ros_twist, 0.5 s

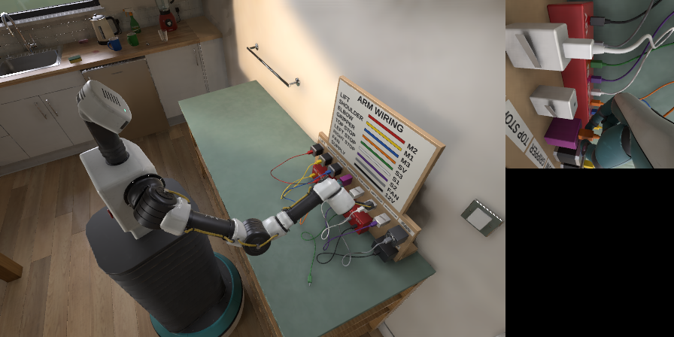R 673 -358 166, 79 61 -8, -12 2 -99, 4, tips 14 36 122, 15 65 126, 7 45 63, -10 43 56, -22 42 51. Base. Camera -16 -741 1039, 40 57 -72, 78 -62 -6

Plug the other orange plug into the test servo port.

twist: {linear: {x: -0.001, y: 0.000, z: 0.001}, angular: {x: 0.00, y: 0.00, z: 0.00}}
gripper: {position: 0.010}
thumb: {thumb_x: 0.002, thumb_y: -0.010, thumb_z: 0.002}
index: {index_x: -0.001, index_y: 0.004, index_z: 0.000}
middle: {middle_x: 0.000, middle_y: -0.002, middle_z: 0.006}
ring: {ring_x: 0.001, ring_y: -0.002, ring_z: 0.004}
little: {little_x: 0.000, little_y: 0.000, little_z: 0.000}
cmd_vel: {linear: {x: 0.000, y: 0.000}, angular: {z: 0.000}}
